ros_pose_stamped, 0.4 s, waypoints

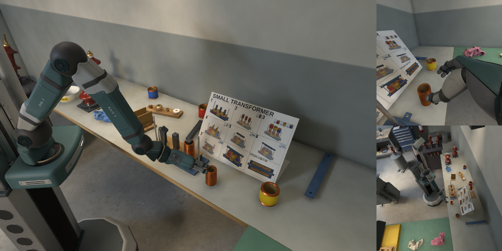R 644 -31 144, 57 43 -70, 68 -73 10, 63, tips 15 8 125, 21 86 126, 4 86 126. Base. Camera 599 -732 814, 2 82 -57, 100 -5 -4
pose: {position: {x: 0.6440, y: -0.0314, z: 0.1442}, orientation: {x: -0.852, y: -0.355, z: -0.372, w: 0.095}}
gripper: {position: 0.0634}
thumb: {thumb_x: 0.0151, thumb_y: 0.0079, thumb_z: 0.1249}
index: {index_x: 0.0213, index_y: 0.0862, index_z: 0.1255}
middle: {middle_x: 0.0039, middle_y: 0.0865, middle_z: 0.1256}
base: {forward: 0.0000, left: 0.0000, turn_left: 0.000}

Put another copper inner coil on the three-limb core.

pose: {position: {x: 0.6451, y: -0.0484, z: 0.1244}, orientation: {x: -0.856, y: -0.275, z: -0.417, w: 0.132}}
gripper: {position: 0.0636}
thumb: {thumb_x: 0.0151, thumb_y: 0.0077, thumb_z: 0.1249}
index: {index_x: 0.0213, index_y: 0.0865, index_z: 0.1255}
middle: {middle_x: 0.0040, middle_y: 0.0867, middle_z: 0.1256}
